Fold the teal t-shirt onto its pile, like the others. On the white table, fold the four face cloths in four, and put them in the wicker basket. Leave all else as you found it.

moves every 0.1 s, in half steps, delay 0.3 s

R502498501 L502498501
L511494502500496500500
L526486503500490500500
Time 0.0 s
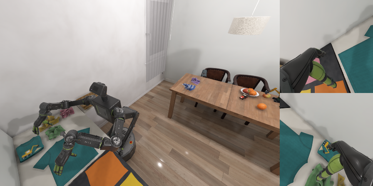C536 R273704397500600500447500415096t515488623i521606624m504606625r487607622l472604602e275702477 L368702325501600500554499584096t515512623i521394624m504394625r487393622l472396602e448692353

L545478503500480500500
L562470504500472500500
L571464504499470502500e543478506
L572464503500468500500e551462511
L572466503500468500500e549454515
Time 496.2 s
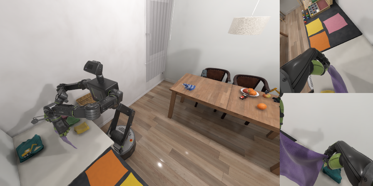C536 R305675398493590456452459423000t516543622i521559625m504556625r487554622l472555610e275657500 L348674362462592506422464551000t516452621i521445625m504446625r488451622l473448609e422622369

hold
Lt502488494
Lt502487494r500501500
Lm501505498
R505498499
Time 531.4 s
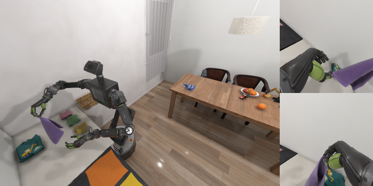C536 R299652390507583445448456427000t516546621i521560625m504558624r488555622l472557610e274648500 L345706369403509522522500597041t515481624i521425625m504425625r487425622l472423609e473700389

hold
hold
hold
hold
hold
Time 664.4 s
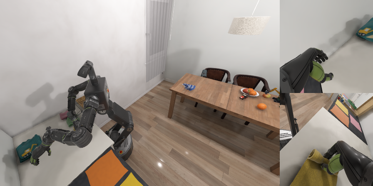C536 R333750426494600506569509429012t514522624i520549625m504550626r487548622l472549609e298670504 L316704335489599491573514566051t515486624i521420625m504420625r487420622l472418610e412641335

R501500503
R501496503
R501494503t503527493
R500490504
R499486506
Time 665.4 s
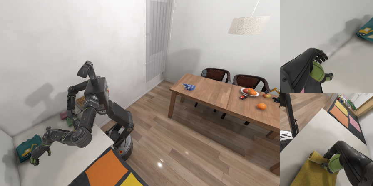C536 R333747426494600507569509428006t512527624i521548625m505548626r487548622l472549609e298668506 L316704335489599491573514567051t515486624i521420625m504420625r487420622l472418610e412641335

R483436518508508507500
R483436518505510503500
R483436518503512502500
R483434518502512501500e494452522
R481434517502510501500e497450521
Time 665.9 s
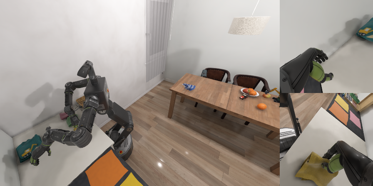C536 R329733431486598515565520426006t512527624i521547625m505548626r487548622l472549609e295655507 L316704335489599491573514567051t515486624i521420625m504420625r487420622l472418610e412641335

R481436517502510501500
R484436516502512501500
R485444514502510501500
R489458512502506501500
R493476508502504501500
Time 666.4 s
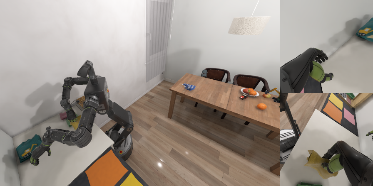C536 R323716435487597518557523421006t512527624i521547625m505548626r487548622l472549609e293642513 L316704335489599491573514567051t515486624i521420625m504420625r487420622l472418610e412640335

hold
hold
hold
hold
R502498504
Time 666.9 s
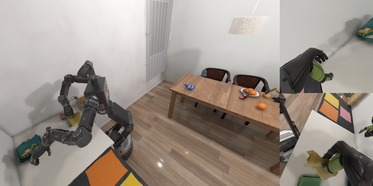C536 R320707437487597520552524418006t511527624i521547625m505548626r487548622l472549609e294637517 L316704335489599491573514567051t515486624i521420625m504420625r487420622l472418610e412641335

R504498505
R504498505
hold
hold
hold
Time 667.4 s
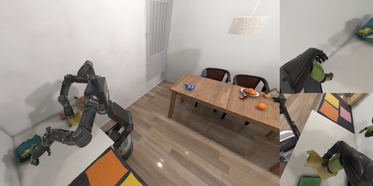C536 R321707437487597520552524418006t511527624i521547625m505548626r487548622l472549609e294637517 L316704335489599491573514567051t515486624i521420625m504420625r487420622l472418610e412641335

hold
hold
hold
hold
hold
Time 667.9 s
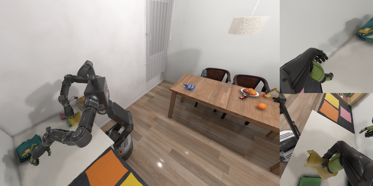C536 R321707437487597520552524418006t511527624i521547625m505548626r487548622l472549609e294637517 L316704335489599491573514567051t515486624i521420625m504420625r487420622l472418610e412640335

hold
hold
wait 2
R493492517500504500500
R482488531500510500500
R467482548500516500500
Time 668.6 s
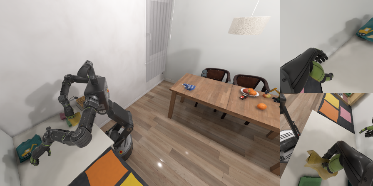C536 R321707437487597520552524418006t511527624i521547625m505548626r487548622l472549609e294637517 L316704335489599491573514567051t515486624i521420625m504420625r487420622l472418610e412640335

R459478559500518500500e507482569
R456474567500520500500e511482576
R456474567500520500500e515486574
R455476566500520500500e519488571
R456476564502520501500
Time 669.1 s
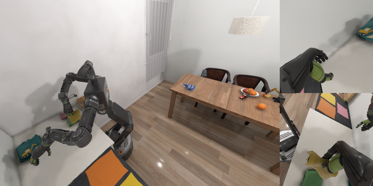C536 R315704446489597521543524413006t511527624i521547624m505548626r487548622l472549609e294635529 L316704335489599491573514567051t515486624i521420625m504420625r487420622l472418610e412641335

R457476565502520501500
R456476567500520500500
R465482572500522500500
R476486577502522501500
R485488582502522501500e543496569
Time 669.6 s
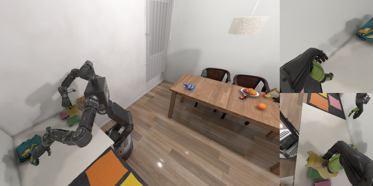C536 R303698464493597523526524407005t511527624i521547624m505548626r487549622l472549609e300632549 L316704335489599491573514567051t515486624i521420625m504420625r487420622l472418610e412641336

R488490581503522499500e545498566
R488490581503522499500e550504569
R485490582503522499500e552508562
R485490582500524500500e557508561
R487490583500524500500
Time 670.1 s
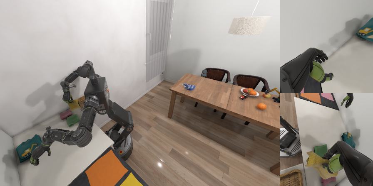C536 R296694484498597524507524403005t510527624i521546624m505548626r487549622l472549609e311632568 L316704335489599491573514566051t515486624i521420625m504420625r487420622l472418610e412641336

R487490583502522501500
R488490581503522499500
R493492579503522499500
R500494579502520501500
R516498576502520501500
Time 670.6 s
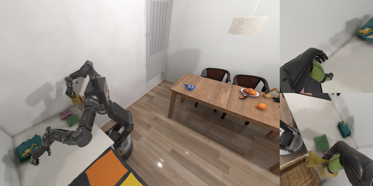C536 R292692505504597525486525404005t510527624i521546624m505548626r487549623l472549609e326636584 L316704335489599491573514567051t515486624i521420625m504420625r487420622l472418610e412641335

R531502574500518500500
R539502571500518500500
R541502572500518500500
R541504572503518499500
R539504571503518499500
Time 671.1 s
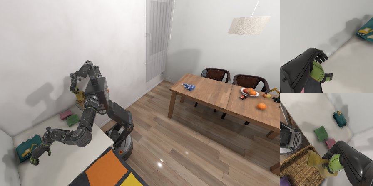C536 R294692526508597524468525409005t509527624i521546624m505548626r487549623l472549609e344642594 L316704335489599491573514566051t515486624i521420625m504420625r487420622l472418610e412641335

R539504571501518498500e586542508
R539504571500518500500
R539506569500516500500
R541510568501514498500
R545514566501512498500
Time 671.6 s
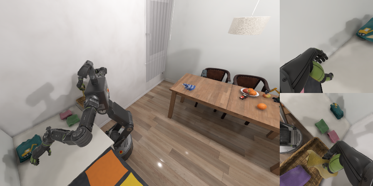C536 R305693545512597523453526415005t509527624i521546624m505548626r487549623l472549609e368652599 L316704335489599491573514566051t515486624i521420625m504420625r487420622l472418610e412640335

R549518563503508499500
R551520560503508499500e570528478
R551520560501508498500
R548520560501508498500
R548520558504506498500
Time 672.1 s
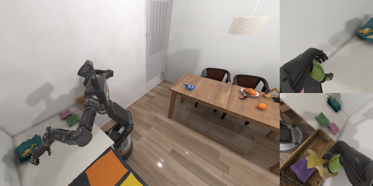C536 R317696563515597521444526421005t509527624i521546624m505548626r487549623l472549609e389661596 L317704335489599491573514566051t515486624i521420625m504420625r487420622l472418610e412640335

R537516547503506499500e543512478
R527512534501504498500e528512484
R513506517
hold
hold
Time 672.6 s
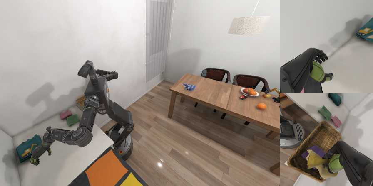C536 R330702578517596521439527426005t508527624i521546624m505548626r487549623l472549609e406666590 L317704335489599491573514566051t515486624i521420625m504420625r487420622l472418610e412641335

hold
hold
hold
hold
R497498498
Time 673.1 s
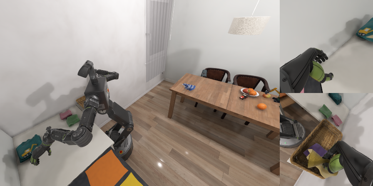C536 R332703580518596521439527426005t508527624i521546624m505548626r487549623l472549609e407666589 L317704335489599491573514567051t515486624i521420625m504420625r487420622l472418610e412641335

hold
hold
hold
hold
hold
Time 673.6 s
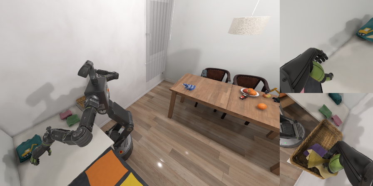C536 R331702580518596521439527426005t508527624i521546624m505548626r487549623l472549609e407666589 L317704335489599491573514566051t515486624i521420625m504420625r487420622l472418610e412641335

hold
hold
hold
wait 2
R494518494
R493536489
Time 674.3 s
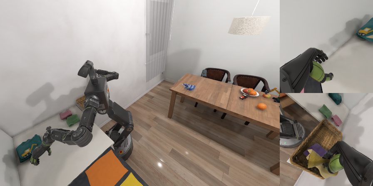C536 R331702580518596521439527426005t508527624i521546624m505548626r487549623l472549609e407666589 L317704335489599491573514566051t515486624i521420625m504420625r487420622l472418610e412641335

R493544489
R497540494
R508530509504502498500e511508493
R522520526506502497500
R528514532505500496500
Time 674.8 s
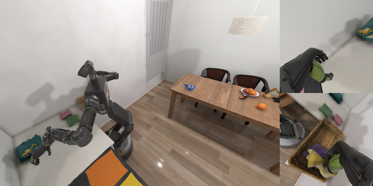C536 R330709578518596521439527426005t508527624i521546624m505548626r487549623l472549609e407667589 L317704335489599491573514566051t515486624i521420625m504420625r487420622l472418610e412641335

R528514535506500494500
R527516534507500495500
R524518530507500495500
R513518517e508506493
R501520503504500498500
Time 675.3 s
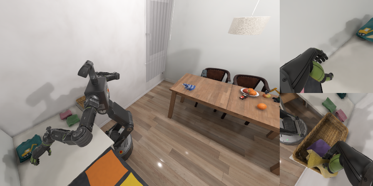C536 R336715585521595525439532427005t508527624i521545624m505548626r487549623l472549609e411667587 L317704335489599491573514566051t515486624i521420625m504420625r487420622l472418610e412641335

R490524490504500498500
R484530484505500496500
R478530478506500494500
R477526475506500494500
R477524473e472506512
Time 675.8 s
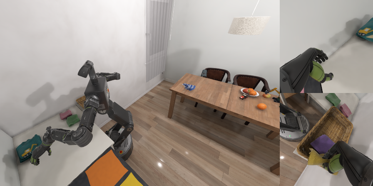C536 R339721588524593529440537429005t508527624i521545624m505548626r487549623l472549609e412667586 L317704335489599491573514566051t515486624i521420625m504420625r487420622l472418610e412641335

R477522473503500499500e474512508
R475520472503500499500
R476520470
R475520472
R475520472501500498500
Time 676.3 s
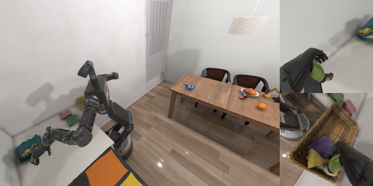C536 R333728582527591532442542430005t509527624i521545624m505548626r487549623l472549609e405668589 L317704335489599491573514566051t515486624i521420625m504420625r487420622l472418610e412641335

R475518472
R475518472
R475516472498502503500e472510505
R476516470e471504506
R474514469498500503500e463490511
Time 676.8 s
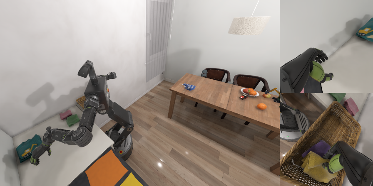C536 R327733574528590534443544431005t509527624i521545624m505548626r487549623l472549609e396667593 L317704335489599491573514567051t515486624i521420625m504420625r487420622l472418610e412641335

R475514472e459478515
R479512476497500501500e462478513
R486508485497500501500e471476511
R493502492e485486505
hold
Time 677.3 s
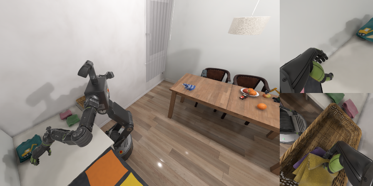C536 R320738566527591532442542430005t509527624i521545624m505548626r487549623l472549609e387666596 L317704335489599491573514567051t515486624i521420625m504420625r487420622l472418610e412641335

R498498499
hold
hold
R498498496505500496500
R495498493509500492500e460476509
R491498488517500487500e426454512
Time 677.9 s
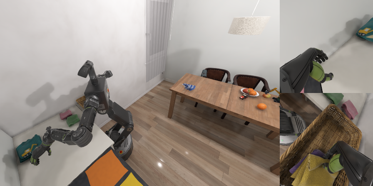C536 R318739564526591531442541430005t509527624i521545624m505548626r487549623l472549609e382663597 L317704335489599491573514566051t515486624i521420625m504420625r487420622l472418610e412641335

R490498485522500483500e399446506
R488498484523500481500e393450498
R488498484523502481500e394458487
R490500485523502481500e395464478
R492502486523500481500t508525493e405476473 Le501500498
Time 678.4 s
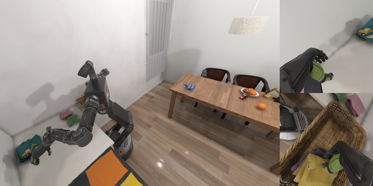C536 R317739562534584541446554435005t509527624i521545624m505548626r487549623l472549609e368655599 L317704335489599491573514567051t515486624i521420625m504420625r487420622l472418610e412641335

R493502489523500481500e412488468
R494504490522500483500e424498468 Le498502499
R493502492518500485500e442506469
R497502494513500489500
R499500497507500495500
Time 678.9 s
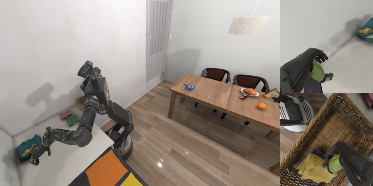C536 R315739559548566557458575449005t509527624i520545624m505548625r487549622l472549609e341647593 L316704335489599491573514567051t515486624i521420625m504420625r487420622l472418610e412641336

hold
hold
hold
hold
R503500502
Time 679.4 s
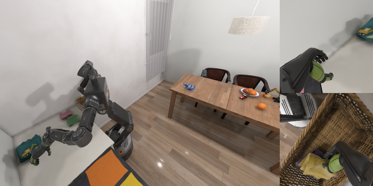C536 R314739558553556564464583457005t509527624i520545624m505548625r487549622l472549609e332648588 L316704335489599491573514566051t515486624i521420625m504420625r487420622l472418610e412641335

hold
hold
hold
hold
R500496500t507524493i499493496m500495497r500500499l500502501
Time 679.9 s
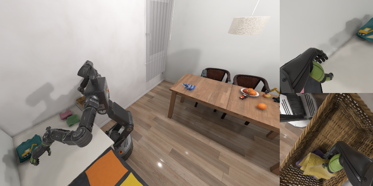C536 R315739558553556563464583457005t509527624i520545624m505548625r487549622l472549609e332648589 L316704335489599491573514566051t515486624i521420625m504420625r487420622l472418610e412641335

R498492499t507518497i500501500m499501499r500504500l500506501
R499492497t506504499i501516502m499515500r499518502l501513501e506508501
R499492497t506506500i501513501m500511500r500511500l500511500
R500492500t505492500i500523499m500521499r501517499l500518500
R498492499t503498500i500512498m500509499r501504498l500506499
R499492497t502486500i500517499m500514500r501512499l501512500
R499492497t500489500i500509500m500509500r500511500l501512499
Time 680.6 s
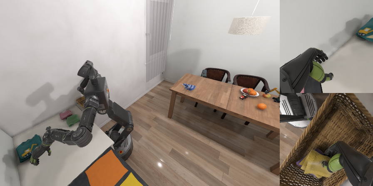C536 R314738558553556564464583457014t514531624i521560626m504560625r487562623l472561610e333649589 L316704335489599491573514566051t515486624i521420625m504420625r487420622l472418610e412641335

Rt499490500i500506501r500510500l500512500
Rm500503500
hold
R500498500t500499500i500501500m500501500r500502500l500502500
R492494491496500502500l500501500
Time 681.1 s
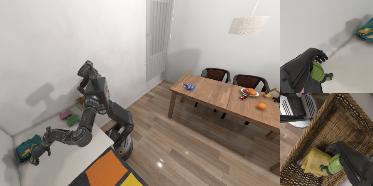C536 R314736557553556564464583457047t516516624i521578625m504578625r487577622l473579609e333648589 L316704335489599491573514566051t515486624i521420625m504420625r487420622l472418610e412641335

R483490478492500507500t500498500i500502500m500502500r500503500l500502500
R477484473486500513500r500502500
R475476472482500515500
R483470481479500516500
R494468494478500517500t500499500
R502468501480500518500
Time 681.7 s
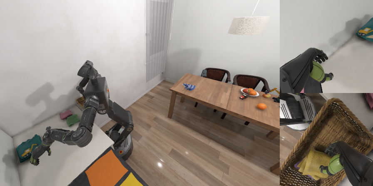C536 R311735553550562560460578453050t515514624i521580625m504580625r487581622l472582609e333648589 L316704335489599491573514566051t515486624i521420625m504420625r487420622l472418610e412641335

R501466503480500518500
R501466503479500516500
R499466502479500516500
R499466502481500517500
R498468503481500517500
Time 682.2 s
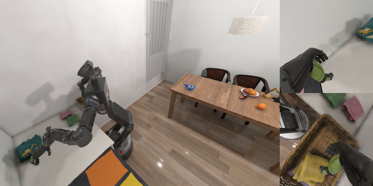C536 R308727550539580547449561439052t515513624i521580625m504580625r487581622l472582609e348647596 L316704335489599491573514566051t515486624i521420625m504420625r487420622l472418610e412641335

R501474503483500513500
R501482503488500509500
R499490502494500506500
hold
hold
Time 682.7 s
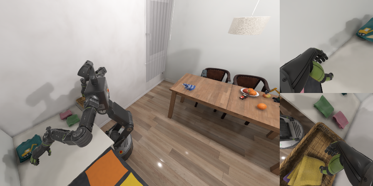C536 R307720550526591531441541430052t515513624i521580625m504580625r487581622l472582609e364650599 L316704335489599491573514566051t515486624i521420625m504420625r487420622l472418610e412641335

hold
hold
R493498480497500501500
R483496458496502502500r500499500
R471494435495502504500
R464492419492502507500t500501500
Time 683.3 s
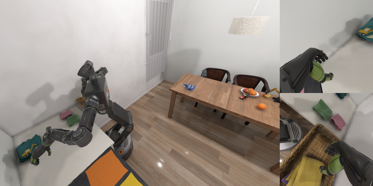C536 R307718550524593529440537429052t515513624i521580625m504580625r487581622l472582609e367650599 L316704335489599491573514566051t515486624i521420625m504420625r487420622l472418610e412641335

R460490410492502507500
R461492408492504507500l500499500
R461492408491504508500i500499500m500499500
R463494409491502508500
R471504407493502508500e412490452
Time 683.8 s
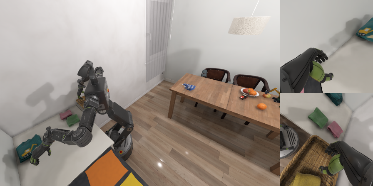C536 R299717532520595523438531428051t515514624i521580625m504580625r487580622l472582609e350647596 L316704335489599491573514566051t515486624i521420625m504420625r487420622l472418610e412641335

R478516406494502506500t500501500r500499500e415492448
R482520407494504506500e419498441
R485524406494504506500
R485524406494502506500
R483522405493502505500t500501500
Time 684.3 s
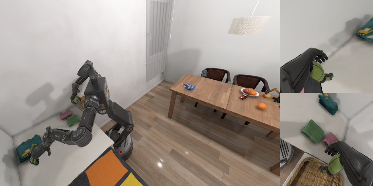C536 R290718507515597517435522428050t515514624i521579625m504579625r487580622l472581609e326644585 L316704335489599491573514566051t515486624i521420625m504420625r487420622l472418610e412641335

R482520407493504505500m500499500
R484522408494504506500e446522418
R481524408494504506500
R480528410495502504500
R477536415495502504500
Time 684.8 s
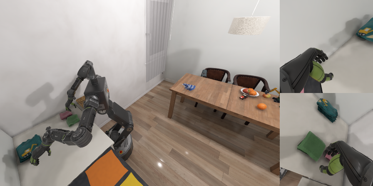C536 R285725481511599511432516429049t515515624i521579625m504579625r487579622l472581609e307649565 L316704335489599491573514567051t515486624i521420625m504420625r487420622l472418610e412641335

R474544425494502506500
R479538441
R483528458498502503500e490518453
R491514479
hold
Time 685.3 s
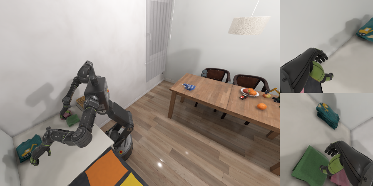C536 R279734457508599507429511430048t515515624i521579625m504578625r487579622l472581609e298658544 L316704335489599491573514567051t515486624i521420625m504420625r487420622l472418610e412641336

hold
hold
hold
hold
R501506503
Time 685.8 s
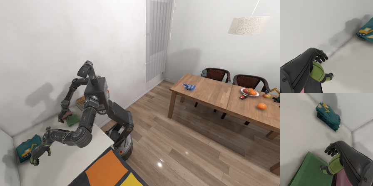C536 R276738451507600506429509431048t515515624i521579625m504578625r487579622l472581609e296660537 L316704335489599491573514567051t515486624i521420625m504420625r487420622l472418610e412641336

R501514503
R501524503
R500530504
R500534504
R502532504
R502526504
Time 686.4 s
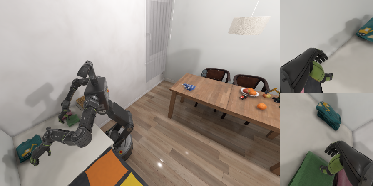C536 R276741451507600506429509431048t515515624i521579625m504578625r487579622l472581609e297662537 L316704335489599491573514567051t515486624i521420625m504420625r487420622l472418610e412641336

R501518503
R501510503
Rt499499500
hold
hold
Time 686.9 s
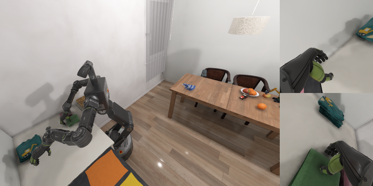C536 R276749451507600506429509431048t516516624i521579625m504578625r487579622l472581609e298667536 L316704335489599491573514566051t515486624i521420625m504420625r487420622l472418610e412641336

R501502503
R501504503
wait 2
R503502506r500496500l500495500
Rt500505500i500497500m500499500r500494500l500494500
R505504507i500495500m500495500r500496500l500497500
R505504507i500495500r500495500l500496500
